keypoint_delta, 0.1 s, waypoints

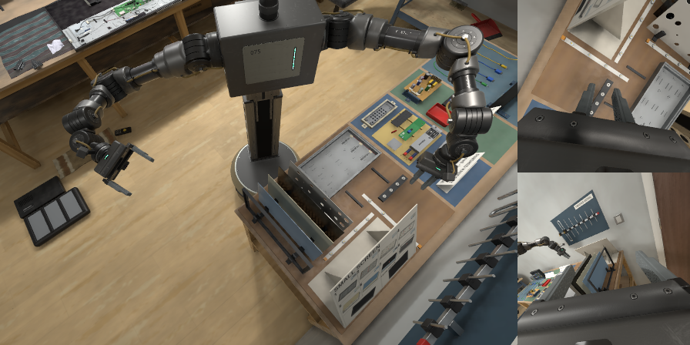R -387 697 336, 85 7 -52, -52 23 -82, 110. L 562 889 381, -20 95 -24, -85 -5 52, 32. Base. Camera 1121, -3 90 44, 100 3 0

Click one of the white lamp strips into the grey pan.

R499501500 L499534490494499513481498496 B500500500
